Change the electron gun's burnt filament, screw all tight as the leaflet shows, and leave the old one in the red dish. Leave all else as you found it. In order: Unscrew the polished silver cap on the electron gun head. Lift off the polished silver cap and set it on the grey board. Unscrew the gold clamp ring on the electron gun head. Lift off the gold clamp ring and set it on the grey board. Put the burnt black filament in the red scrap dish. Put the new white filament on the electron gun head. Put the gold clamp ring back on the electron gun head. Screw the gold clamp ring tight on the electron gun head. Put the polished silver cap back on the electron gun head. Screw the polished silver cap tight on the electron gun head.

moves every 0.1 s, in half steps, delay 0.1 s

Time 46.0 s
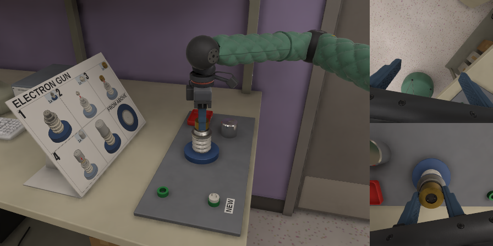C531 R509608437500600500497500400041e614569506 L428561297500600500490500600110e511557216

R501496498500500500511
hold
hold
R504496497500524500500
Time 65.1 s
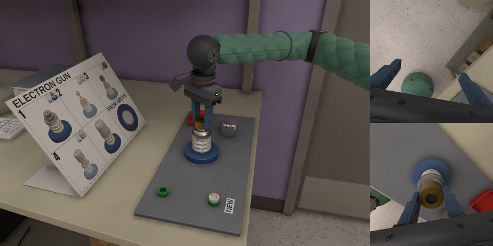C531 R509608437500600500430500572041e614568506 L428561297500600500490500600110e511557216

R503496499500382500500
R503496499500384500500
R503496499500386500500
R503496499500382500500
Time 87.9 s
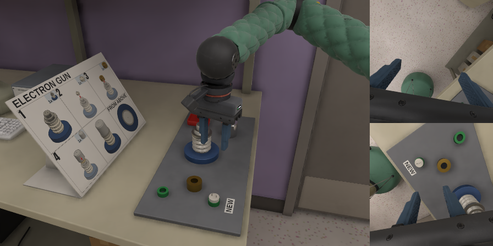C531 R514600395500600501415500553044e586535497 L428561297500600500490500600110e511557216

R502570452498494499500
R502564474e452502480
R503552486
R503540495497498501500
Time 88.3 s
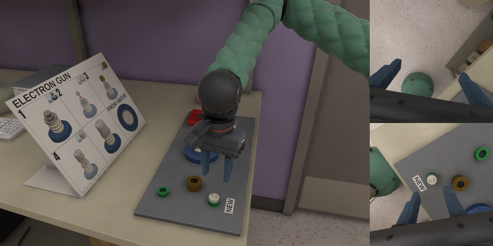C531 R515614384501600501413500550044e574529491 L428561297500600500490500600110e511557216

R502524496
hold
hold
R501498498
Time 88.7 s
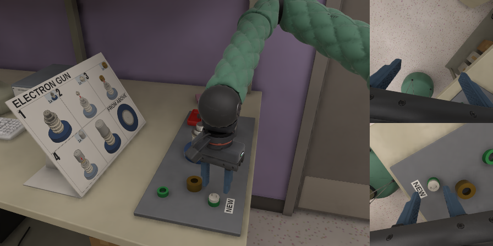C531 R515620383501600500413501549044e572531490 L428561297500600500490500600110e511557216

hold
hold
hold
R500512500e485488490
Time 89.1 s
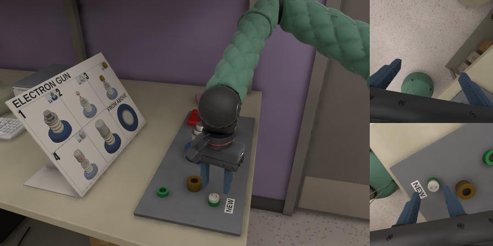C531 R515621383500600500413501549044e572531490 L428561297500600500490500600110e511557216

R498528504e481480485
R498534504502500501500e478486486
R499530502e479498489
R502522501e482502491
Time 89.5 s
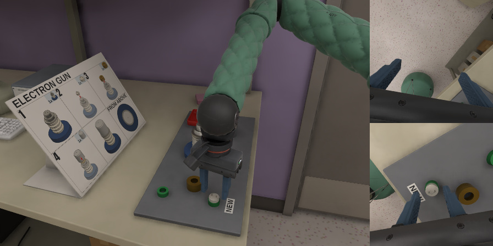C531 R514627384500600500413500549044e570528489 L428561297500600500490500600110e511557216

R502516501
R503506499
R503500499500500500478
hold
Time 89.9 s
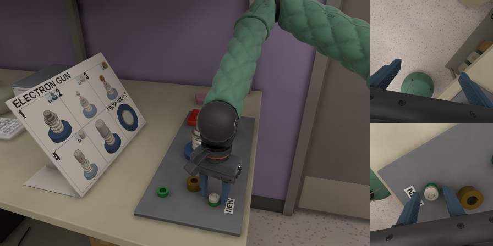C531 R514630384500600500413500549044e569529488 L428561297500600500490500600110e511557216

R501498498
hold
R501494498
R503482499
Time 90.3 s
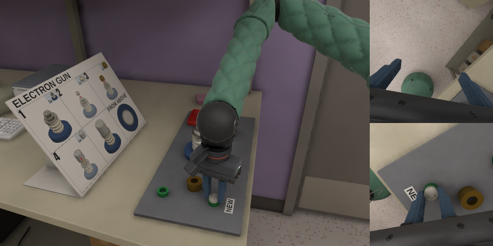C531 R514630384500600500413500549025e569529488 L428561297500600500490500600110e511557216

R503468499500506500496
R504454497500530500500
R501448498500552500500e506490501
R501450498500562500500e506490501
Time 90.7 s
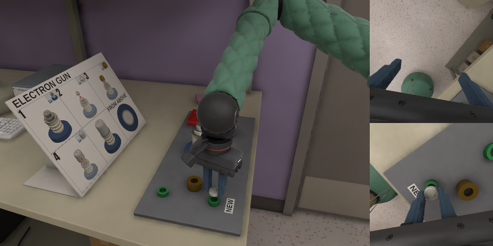C531 R514625384500600500417500556025e571527489 L428561297500600500490500600110e511557216

R503458499500558500500e504492500
R501466498500544500500
R501476498500528500500
R503486499500514500500
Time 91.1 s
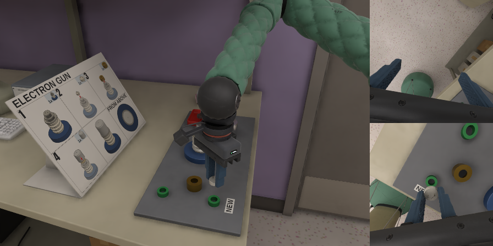C531 R514616384500600500448500585025e574526490 L428561297500600500490500600110e511557216

hold
hold
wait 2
R501476498502502501500
R502452501502506501500
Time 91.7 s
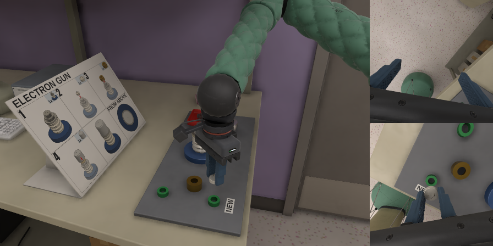C531 R514615384500600499451501587025e575525490 L428561297500600500490500600110e511557216

R501424512500512500500
R500410527501518498500e533500515
R497416553501522498500e550526530
R495432579500522500500
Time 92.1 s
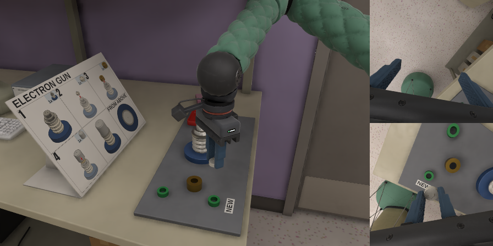C531 R514601387500600500458500591025e581524492 L428561297500600500490500600110e511557216

R494456598500520500500
R492478606503518499500
R492492611503518499500
R492496611503518499500
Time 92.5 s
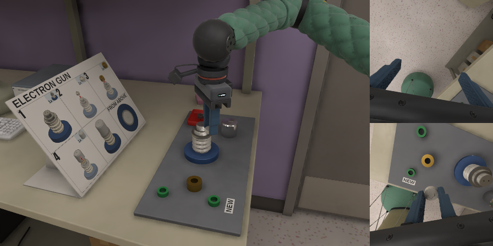C531 R512592403500600499470501596025e596539501 L428561297500600500490500600110e511557216

R494498603502516501500
R495498592502514501500
R494502576503512499500
R496504561503510499500
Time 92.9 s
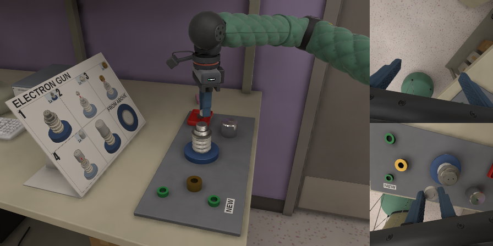C531 R510591425500600499482501598025e607559505 L428561297500600500490500600110e511557216

R498506539
R500508522502504501500
R502504510
R504500502500502500500
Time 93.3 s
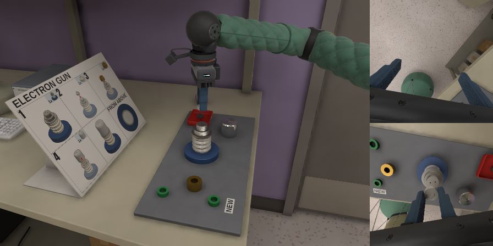C531 R509593436500600500488500599025e611567506 L428561297500600500490500600110e511557216

hold
hold
hold
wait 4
R504512497
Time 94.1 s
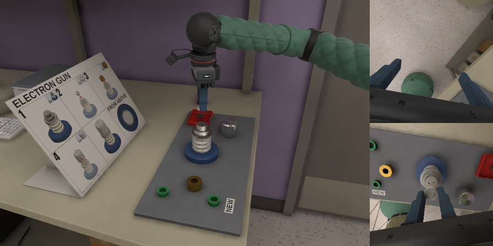C531 R509594437500600500489500599025e611567506 L428561297500600500490500600110e511557216

R504528497500498500500
R504534497
R503530499
R503522499
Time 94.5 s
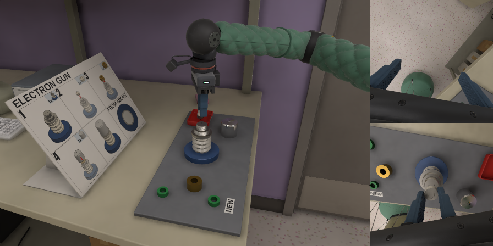C531 R509599437500600500488500599025e612569506 L428561297500600500490500600110e511557216

R503514499
R502506496
hold
hold
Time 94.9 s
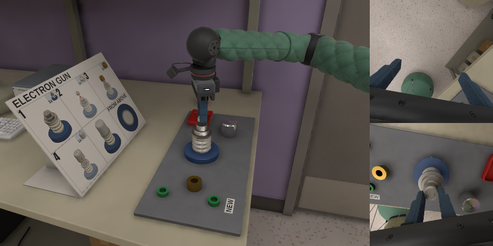C531 R509603437500600500488500599025e613571506 L428561297500600500490500600110e511557216

R503498499
hold
R503496499
hold
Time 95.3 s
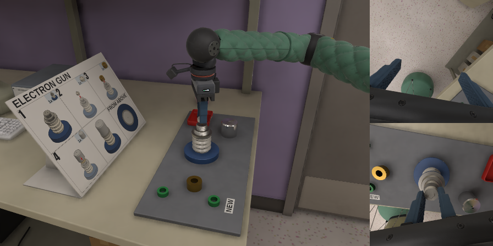C531 R509603437500600500488500599025e613571506 L428561297500600500490500600110e511557216

R503496499
R503498499
R503500499
R503502499
R503502499e495478502
R503502499e494482499
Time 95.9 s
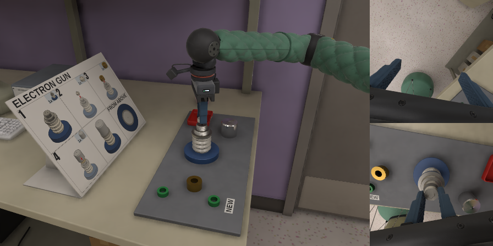C531 R509604437500600500488500599025e613571506 L428561297500600500490500600110e511557216

Re495482502
hold
hold
hold
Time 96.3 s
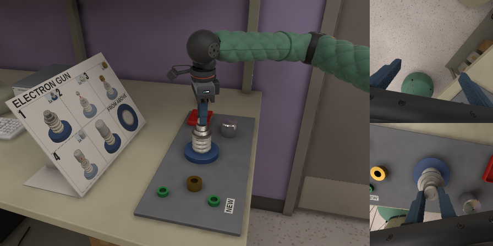C531 R509604437500600500488500599025e613570506 L428561297500600500490500600110e511557216

R504500497
R504504497
R503504499
R501504498
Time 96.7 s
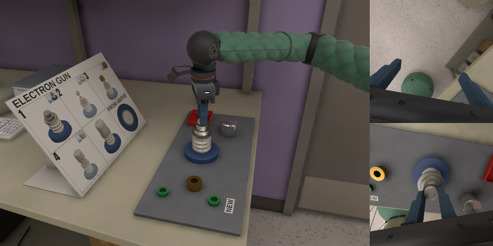C531 R509605437500600500488500599025e613570506 L428561297500600500490500600110e511557216

hold
R503500499500500500515
hold
hold
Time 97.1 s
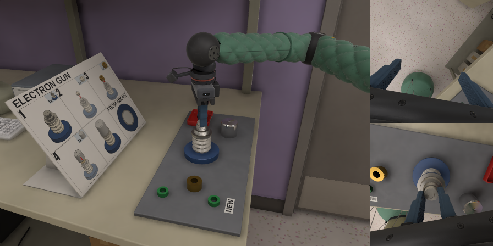C531 R509606437500600500488500599025e613570506 L428561297500600500490500600110e511557216

hold
hold
hold
R502476496502490501500
R501456494502478501520
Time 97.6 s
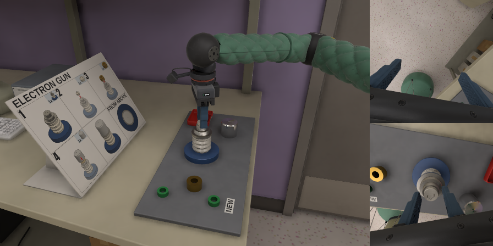C531 R509607437500600500488500599040e614571506 L428561297500600500490500600110e511557216

R498448470500456500500
R492454442500438500500
R486470414500428500500
R484486397500426500500
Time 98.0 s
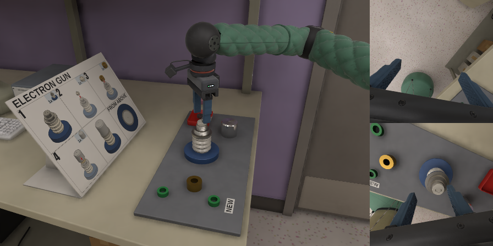C531 R508598432500600500461500592060e608562506 L428561297500600500490500600110e511557216

R482504392500424500500
R483518394500418500500
R485544407498410499500
R489566425497406501500
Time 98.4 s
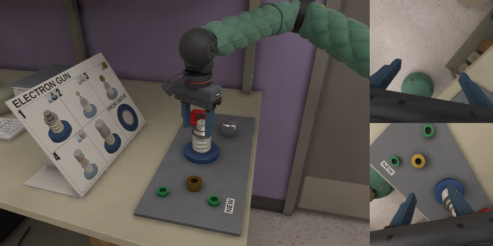C531 R504598411500600501418500557060e593538500 L428561297500600500490500600110e511557216

R494580452497414501500
R498578474497430501500e451500481
R502568488497448501500e463510488
R503554495499460502500e470510489
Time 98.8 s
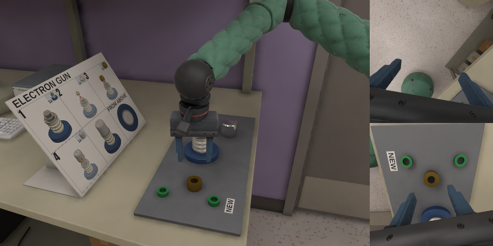C531 R502612400501600501400501506060e581530494 L428561297500600500490500600110e511557216

R502536496499472502500e479508493
R503524499500482500500
R501510498
hold
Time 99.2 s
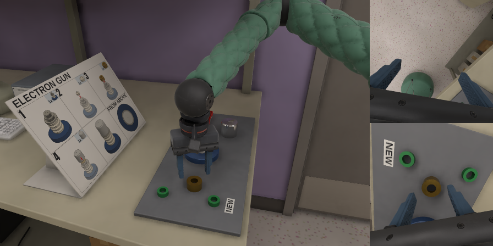C531 R502623399500600500402500478060e578533494 L428561297500600500490500600110e511557216

hold
hold
R504512500
R504526502
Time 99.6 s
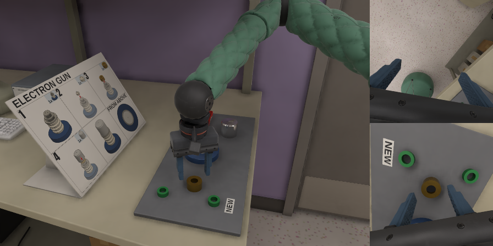C531 R502624399500600500403500478060e578533493 L428561297500600500490500600110e511557216

R504534502
R502530501
R503520499
R503512499
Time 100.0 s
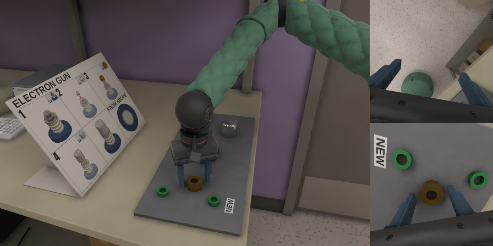C531 R502631399501600500403501478060e576533493 L428561297500600500490500600110e511557216

R503506499
R501502498500500500460
R501498498500500500460
R503496499500500500460
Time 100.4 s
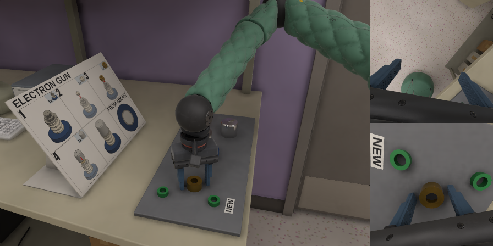C531 R502633399501600500403501478060e576534493 L428561297500600500490500600110e511557216

R503496499502500501460
R503496499502500501490
R501496498499500502490
R503494499499498502490
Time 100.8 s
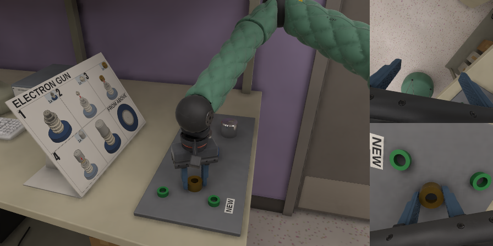C531 R502633399500600500403500478041e575533492 L428561297500600500490500600110e511557216

R503484499500488500500
R503470499500476500500
R501454498500456500500e499496497
R504448497500440500500e503496499
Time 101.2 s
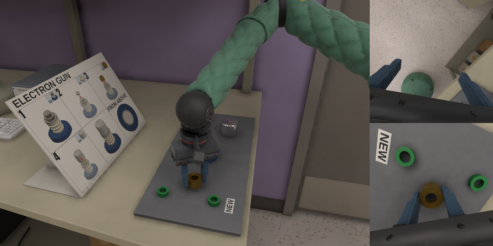C531 R502629399500600500406500466041e577533493 L428561297500600500490500600110e511557216

R504446497500434500500e503492499
R503454499500440500500e499490497
R501464498500454500500e494490495
R501476498502470501500e491494495
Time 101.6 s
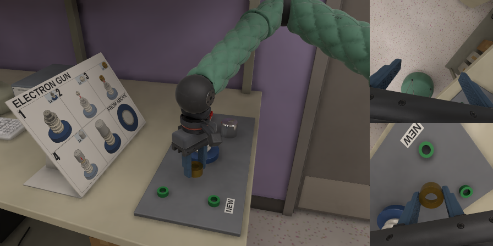C531 R502620399500600500430500429041e580533494 L428561297500600500490500600110e511557216

R501486498500486500500
R503494499500496500500
hold
hold
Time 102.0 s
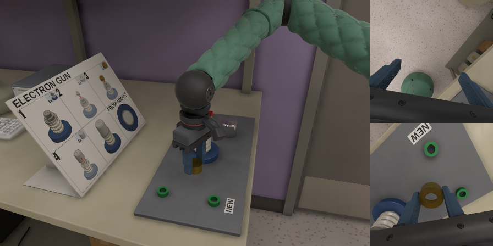C531 R502618399500600500437500423041e580533494 L428561297500600500490500600110e511557216

R503476499500492500500
R502452501500482500500
R504428509500468500500
R506416523500456500500
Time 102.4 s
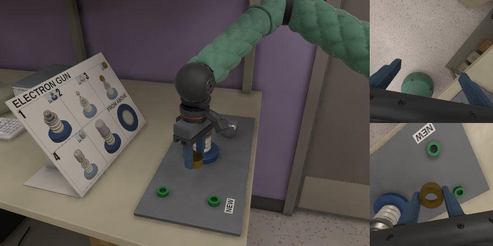C531 R502612400500600500444500417041e582532495 L428561297500600500490500600110e511557216

R513418549500448500500
R518434574500444500500
R519460593502446501500
R518482600503452499500
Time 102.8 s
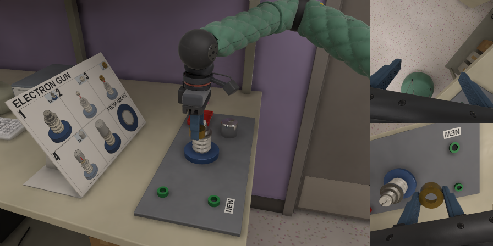C531 R505597412500600499479499402041e593539500 L429561297500600500490500600110e511557216

R518492595503458499500
R518496583501464498500
R517500567503470499500
R514504552503474499500
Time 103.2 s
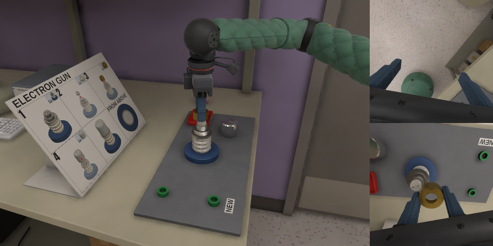C531 R507596429500600499505499400041e607558505 L428561297500600500490500600110e511557216

R509506534502482501500
R505508521500488500500
hold
hold
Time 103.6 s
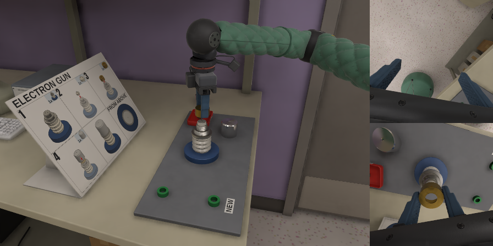C531 R509598437500600500520500402041e612568506 L428561297500600500490500600110e511557216

hold
R504510497
R501524498
R501530498500498500500
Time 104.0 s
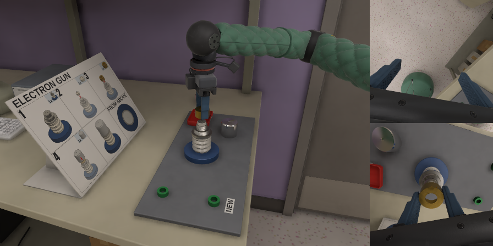C531 R509600437500600500520500402041e612569506 L428561297500600500490500600110e511557216

R501524498
R504518497
R504512497
R503508499
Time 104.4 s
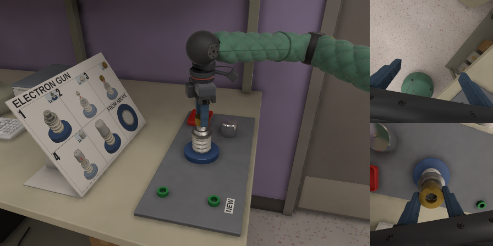C531 R509605437500600500521500402041e613570506 L428561297500600500490500600110e511557216

R503506499
R503504499
R503502499
hold
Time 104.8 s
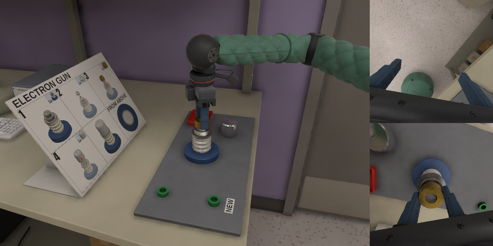C531 R509607437500600500521500402041e613571506 L428561297500600500490500600110e511557216

hold
R503500499500544500500
R503500499500588500500e491482500
R503498499500608500500
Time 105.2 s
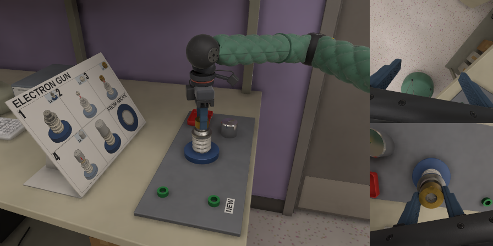C531 R509607437500600500501500400041e613571506 L428561297500600500490500600110e511557216

R503498499500608500500
R503498499500610500500
R503498499500608500500
R503500499500608500500e493482501
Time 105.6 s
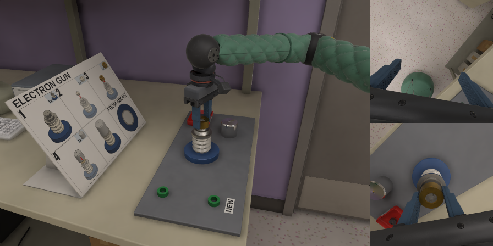C531 R509607437500600500431500428041e613571506 L428561297500600500490500600110e511557216

R503500499500608500500
R504500500500608500500
R504498500500608500500
R505498498500612500500
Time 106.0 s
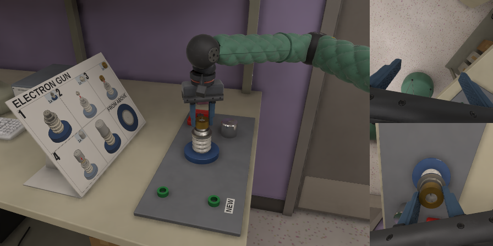C531 R509607437500600500400500497041e614570506 L428561297500600500490500600110e511557216

R504500497500610500500
R504500497500610500500
R504500497500608500500
R504500497500608500500
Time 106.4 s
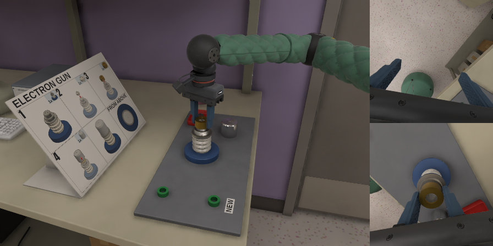C531 R509607437500600500428500569041e614571506 L428561297500600500490500600110e511557216

R504498497500608500500e493482501
R504500497500610500500
R504500497500608500500
R504498497500610500500
